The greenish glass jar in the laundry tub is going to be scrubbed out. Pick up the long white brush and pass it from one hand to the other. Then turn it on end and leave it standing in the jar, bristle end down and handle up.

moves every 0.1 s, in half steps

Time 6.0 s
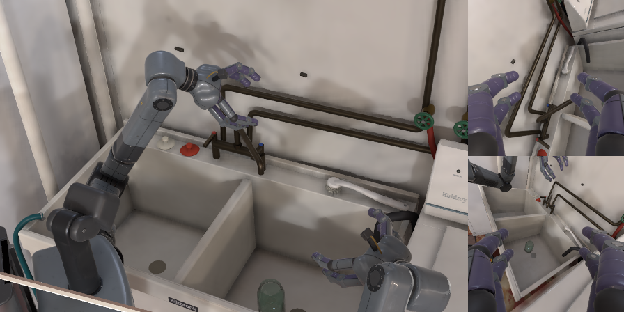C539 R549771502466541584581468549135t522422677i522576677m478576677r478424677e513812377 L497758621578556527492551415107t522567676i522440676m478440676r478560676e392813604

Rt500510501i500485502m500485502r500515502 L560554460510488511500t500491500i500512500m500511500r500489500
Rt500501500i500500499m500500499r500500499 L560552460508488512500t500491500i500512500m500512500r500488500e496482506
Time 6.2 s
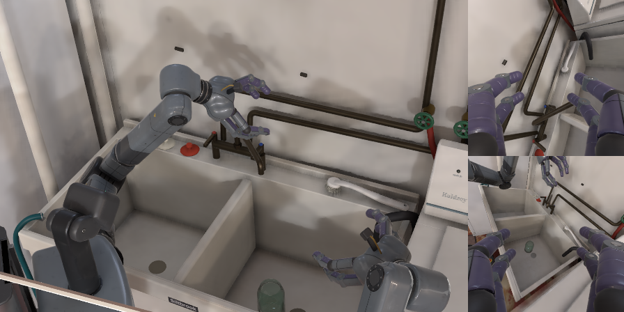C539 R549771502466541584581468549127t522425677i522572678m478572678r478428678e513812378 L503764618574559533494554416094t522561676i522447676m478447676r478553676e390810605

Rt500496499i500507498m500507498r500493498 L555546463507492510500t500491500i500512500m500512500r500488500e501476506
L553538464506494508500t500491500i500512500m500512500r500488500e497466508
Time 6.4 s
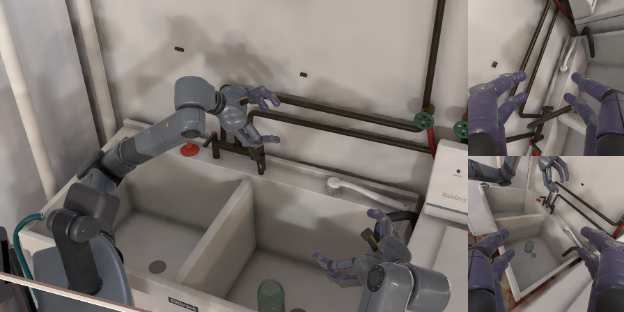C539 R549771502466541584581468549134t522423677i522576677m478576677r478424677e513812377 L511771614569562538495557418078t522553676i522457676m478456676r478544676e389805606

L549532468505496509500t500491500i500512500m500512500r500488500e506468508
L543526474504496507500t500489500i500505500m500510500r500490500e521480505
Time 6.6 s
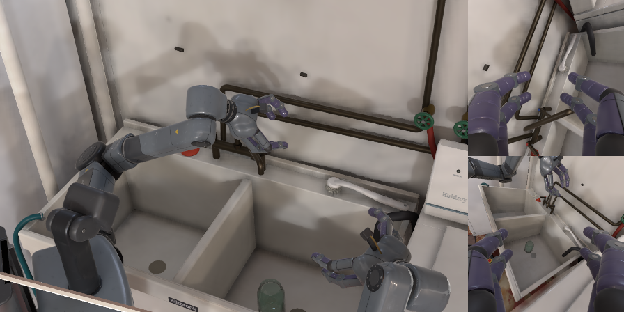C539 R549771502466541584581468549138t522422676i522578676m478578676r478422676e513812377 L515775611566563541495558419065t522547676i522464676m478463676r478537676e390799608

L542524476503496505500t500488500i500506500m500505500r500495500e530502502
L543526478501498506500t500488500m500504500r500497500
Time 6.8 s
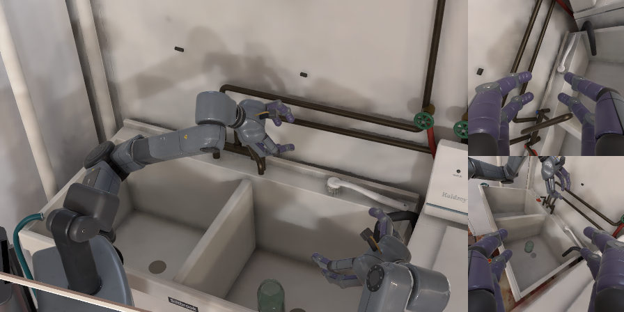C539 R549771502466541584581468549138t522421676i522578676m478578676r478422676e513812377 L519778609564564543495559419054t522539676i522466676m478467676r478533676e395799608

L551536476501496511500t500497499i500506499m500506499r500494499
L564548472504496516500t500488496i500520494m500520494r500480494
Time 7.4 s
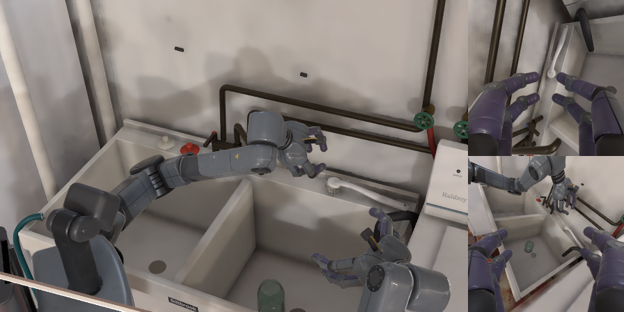C539 R549771502466541584581468549138t522421676i522578676m478578676r478422676e513812377 L541794602548574547485560421034t522529675i522475675m478475675r478525675e426807602

L571554490503500523500
L572554495503502523500
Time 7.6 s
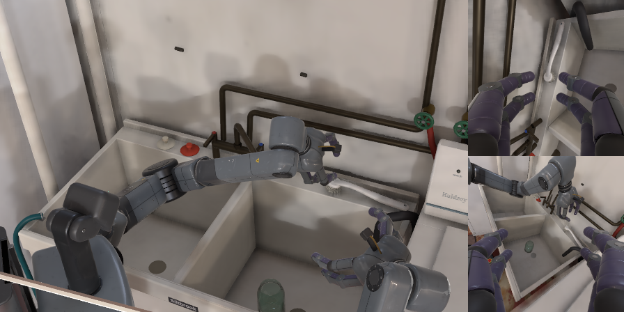C539 R549771502466541584581468549138t522421676i522578676m478578676r478422676e513812377 L549800602540578548480559422043t522532676i522469676m478469676r478531676e435807598

L567554504504504525500r500501500
L564552510503506528500
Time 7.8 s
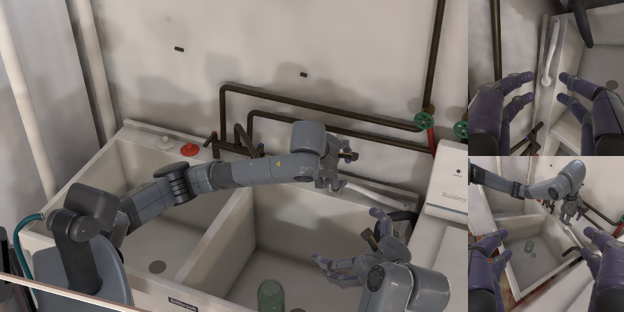C539 R549771502466541584581468549138t522421676i522578676m478578676r478422676e513812377 L556806603533581548472557423044t522532676i522469676m478469676r478531676e443807594

L558552517502508526500e547484474
L554554522502508526500e541480475
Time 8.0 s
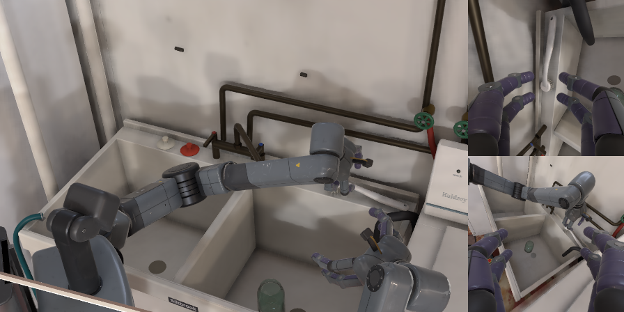C539 R549771502466541584581468549138t522421676i522578676m478578676r478422676e513812377 L563812605525584548464554424044t522532676i522469676m478469676r478531676e449805590

L541554528503504523500
L531554529505502518500
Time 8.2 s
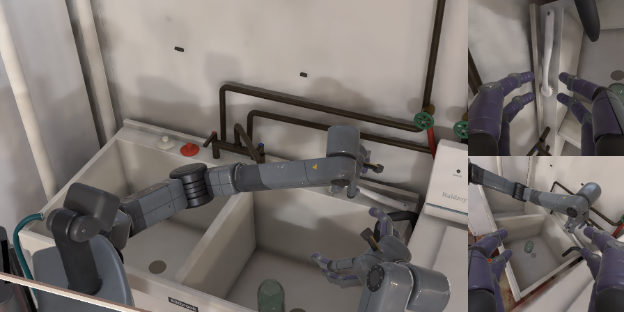C539 R549771502466541584581468549138t522421676i522578676m478578676r478422676e513812377 L567818608518585549458551425044t522532676i522469676m478469676r478531676e454802586

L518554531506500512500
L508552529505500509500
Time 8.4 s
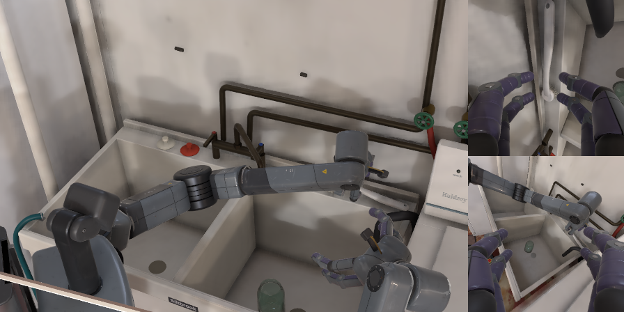C539 R549771502466541584581468549138t522421676i522578676m478578676r478422676e513812377 L569824612513585551456551426044t522532676i522469676m478469676r478531676e457802584

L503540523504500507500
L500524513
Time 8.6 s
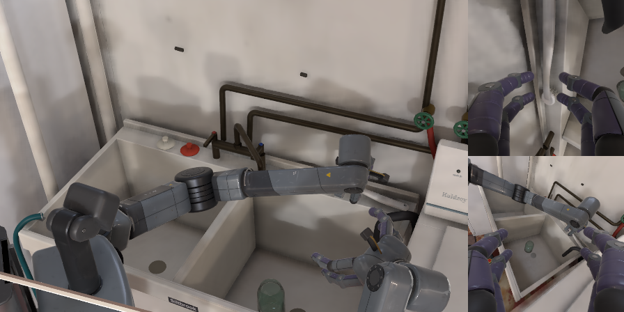C539 R549771502466541584581468549138t522421676i522578676m478578676r478422676e513812377 L569828614511585552455550426044t522532676i522469676m478469676r478531676e458803583

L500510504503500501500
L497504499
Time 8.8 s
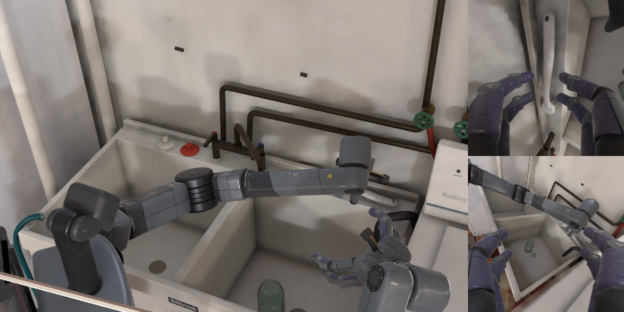C539 R549771502466541584581468549138t522421676i522578676m478578676r478422676e513812377 L569829615511585552455551427044t522532676i522469676m478469676r478531676e458803583

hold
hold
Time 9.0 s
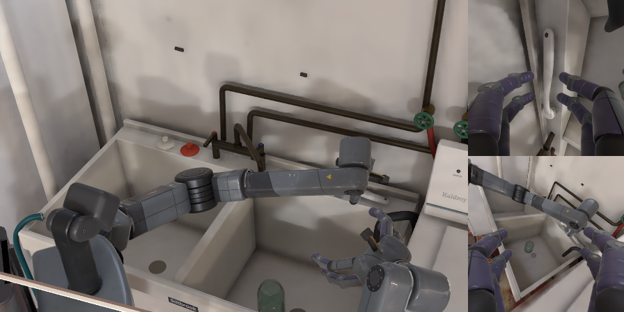C539 R549771502466541584581468549138t522421676i522578676m478578676r478422676e513812377 L569829615511584552455551427044t522532676i522469676m478469676r478531676e458804583

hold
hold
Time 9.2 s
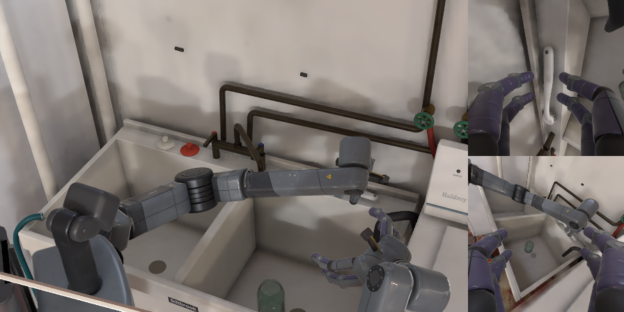C539 R549771502466541584581468549138t522421676i522578676m478578676r478422676e513812377 L569829615511584552455551427044t522532676i522469676m478469676r478531676e458804583

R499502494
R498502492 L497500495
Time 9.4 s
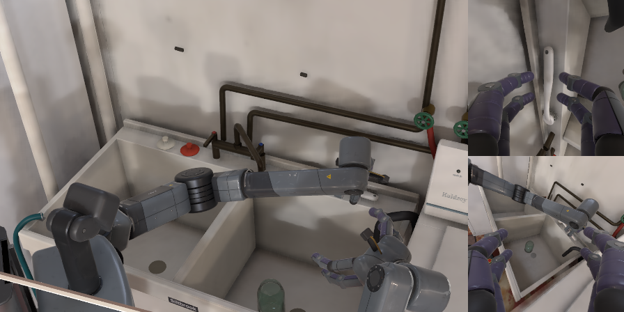C539 R549771502466541584581468549138t522421676i522578676m478578676r478422676e513812377 L569829615511584552455551427044t522532676i522469676m478469676r478531676e458804583

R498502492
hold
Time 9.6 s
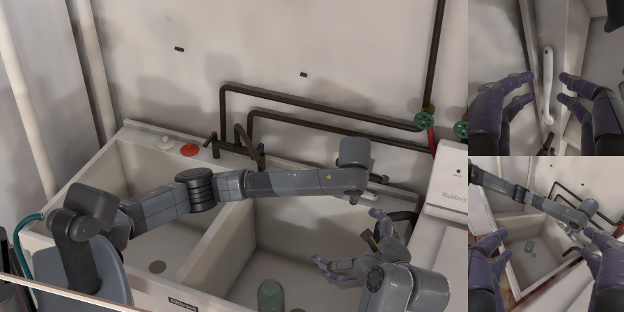C539 R549771502466541584581468549138t522421676i522578676m478578676r478422676e513812377 L569829615511584552455551427044t522532676i522469676m478469676r478531676e458804583

R499502494
hold
L496500497t500495500i500505500m500505500r500495500
L491500500
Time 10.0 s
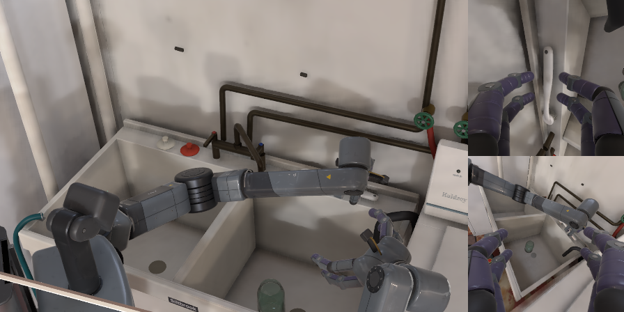C539 R549771502466541584581468549138t522421676i522578676m478578676r478422676e513812377 L569829615511584552455551427042t522531676i522470676m478469676r478530676e457804583

L483500506t500495500i500505500m500505500r500495500
L472502515t500499500
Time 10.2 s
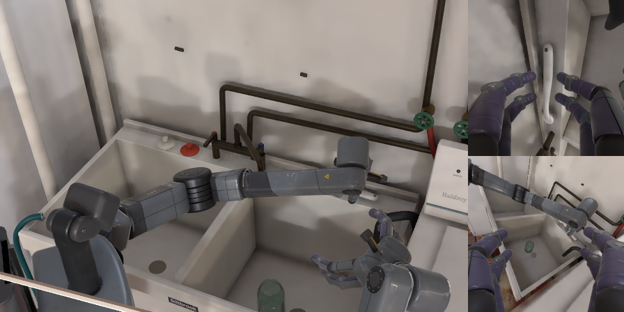C539 R549771501466541584581468549138t522421676i522578676m478578676r478422676e513812377 L567829616511584553455551427034t522527676i522473676m478473676r478527676e456804584

L461504520t500495499i500507498m500507498r500493498
L453504526t500498499i500503499m500503499r500498499
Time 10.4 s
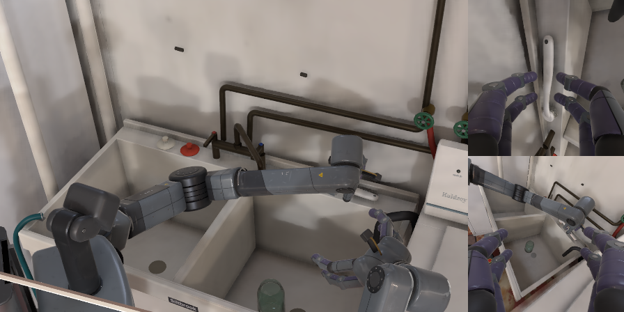C539 R549771501466541584581468549138t522421676i522578676m478578676r478422676e513812377 L563830618511584553455551427031t522526676i522476676m478475675r478525675e452806587

L452502529t500495498i500506498m500506498r500494498e457500534
L452504529t500501501i500498501m500498501r500502501
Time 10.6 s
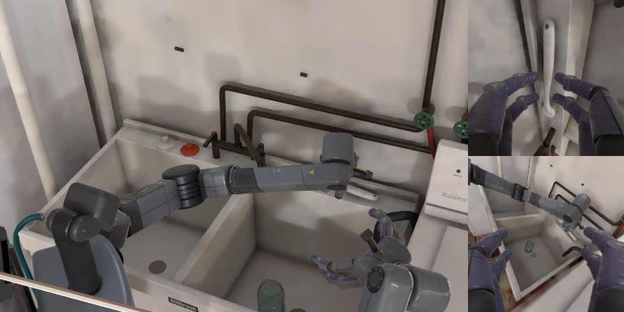C539 R549771502466541584581468549138t522421676i522578676m478578676r478422676e513812377 L558830622511584553455551427026t522523675i522478675m478478675r478522674e447806591

L456504527
L464512523
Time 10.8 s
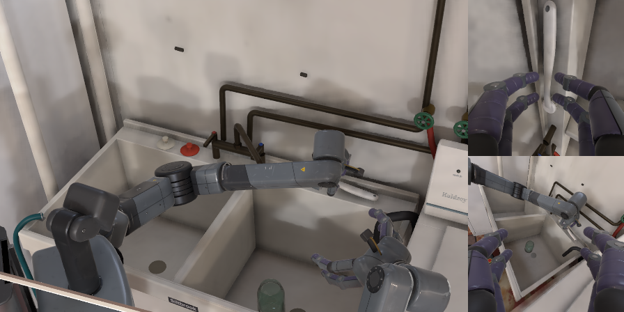C539 R549771501466541584581468549138t522421676i522578676m478578676r478422676e513812377 L553830625511584553455552427028t522524676i522477675m478477675r478523675e442806594

L475516522
L489520517
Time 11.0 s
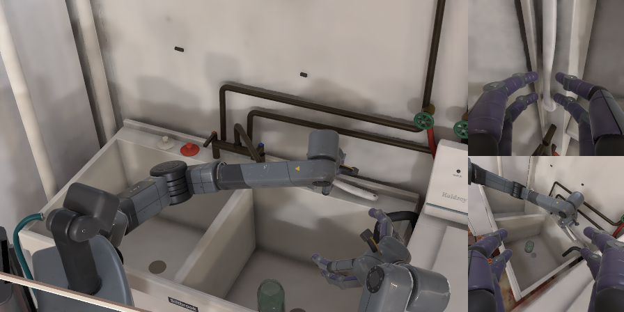C539 R549771501466541584581468549138t522421676i522578676m478578676r478422676e513812377 L550832628511584553455551427029t522525676i522476676m478476676r478524676e439807596

L496522513
L499518507t500496499i500505499m500505499r500496499
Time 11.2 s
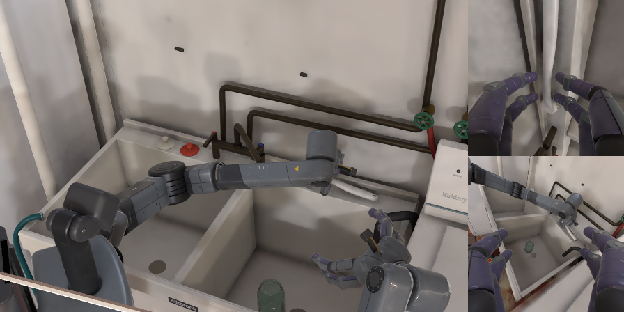C539 R549771502466541584581468549138t522421676i522578676m478578676r478422676e513812377 L550835630511584552455551427029t522525676i522476676m478476676r478524676e438808596

L499510503t500497500i500502500m500502500r500497500
Lt500497499i500504499m500504499r500496499
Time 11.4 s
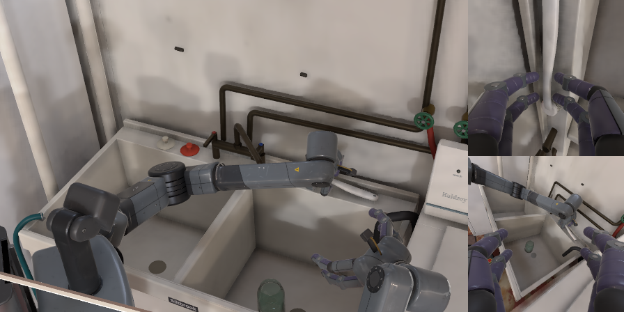C539 R549771502466541584581468549138t522421676i522578676m478578676r478422676e513812377 L550836630511585552455551427025t522523676i522478675m478478675r478523675e438808596

Lt500501501i500499501m500499501r500501501
Lt500497499i500504499m500504499r500497499
Lt500497501i500502501m500502501r500498501
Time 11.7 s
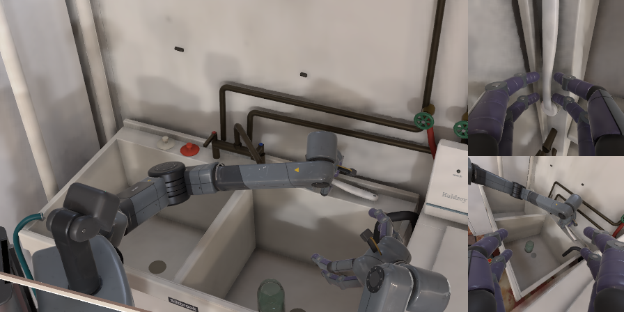C539 R549771502466541584581468549138t522421676i522578676m478578676r478422676e513812377 L550836631511584552455551427024t522522676i522479676m478479675r478521675e438808596

Lt500495500i500504500m500504500r500496500
Lt500496501i500503501m500503501r500497501
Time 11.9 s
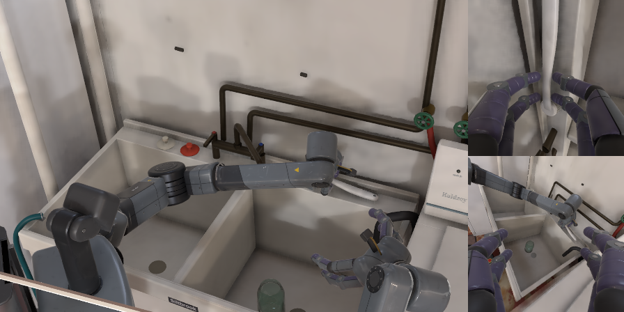C539 R549771502466541584581468549138t522421676i522578676m478578676r478422676e513812377 L550836631511584552455551427018t522518676i522481676m478481676r478519676e438808596

Lt500495500i500505500m500504500r500496500
Lt500495500i500505500m500505500r500496500
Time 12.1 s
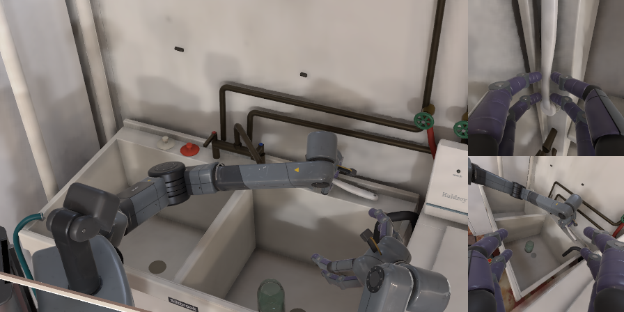C539 R549771502466541584581468549138t522421676i522578676m478578676r478422676e513812377 L550836631511584552455551427014t522516676i522483676m478483676r478517676e438808596

Lt500499500i500501500m500505500r500495500
Lt500497499i500503499m500502499r500498499
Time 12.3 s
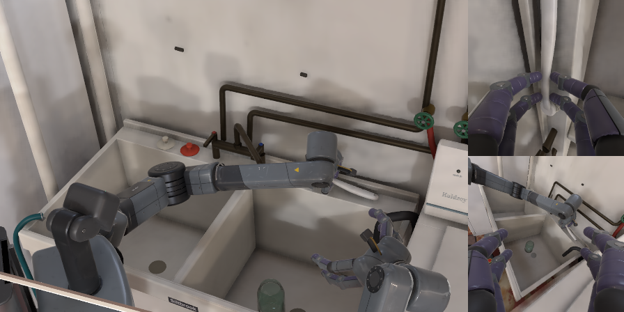C539 R549771502466541584581468549138t522421676i522578676m478578676r478422676e513812377 L550836630511584552455551427013t522515677i522483677m478484677r478516676e438808596

Lt500494498i500508497m500506497r500494498
Lt500491496i500513495m500511495r500490496
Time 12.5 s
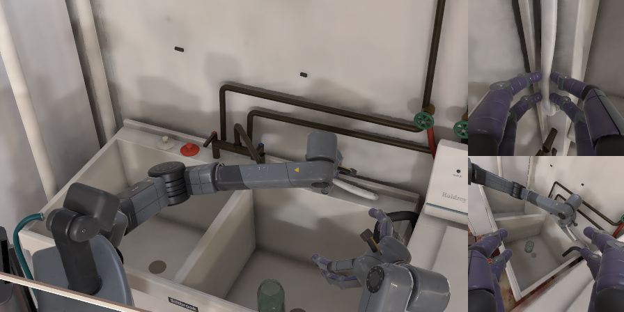C539 R549771502466541584581468549138t522421676i522578676m478578676r478422676e513812377 L550836630511584552455551427012t522515677i522483677m478484676r478516676e438808596

Lr500490496
hold
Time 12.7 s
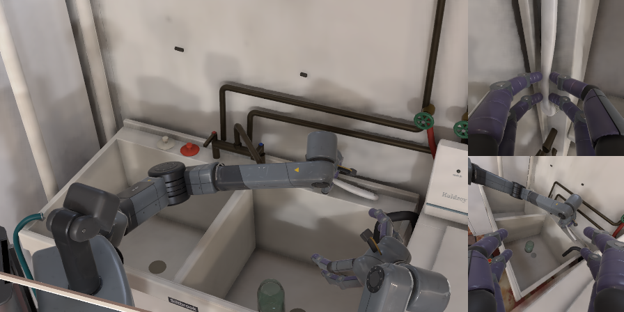C539 R549771502466541584581468549138t522421676i522578676m478578676r478422676e513812377 L550836631511584553455551427010t522514676i522484676m478485675r478514675e438808596

hold
Lt500495498i500509497m500507498r500494498
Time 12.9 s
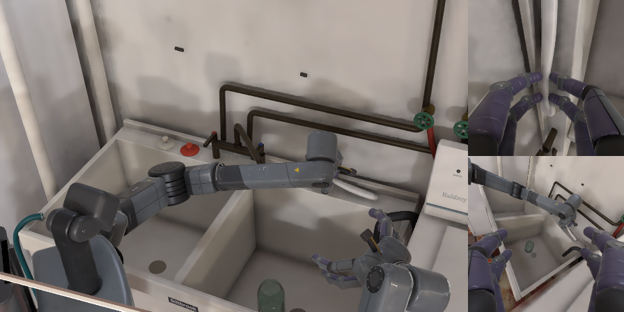C539 R549771502466541584581468549138t522421676i522578676m478578676r478422676e513812377 L550836631511584553455551427010t522514676i522484676m478485675r478514675e438808596

Lt500499499i500503499m500502499r500498499
Lt500501500i500499500m500499500r500501500
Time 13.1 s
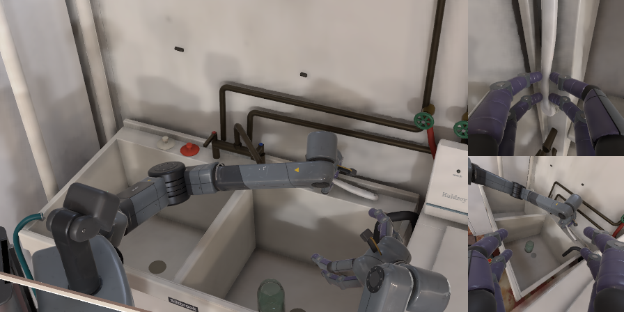C539 R549771501466541584581468549138t522421676i522578676m478578676r478422676e513812377 L550836630511584553455551427012t522515676i522484677m478485676r478515675e438808596

Lt500502500i500498500m500498500r500502500
L499502498498500501500t500503500i500497500m500497500r500503500
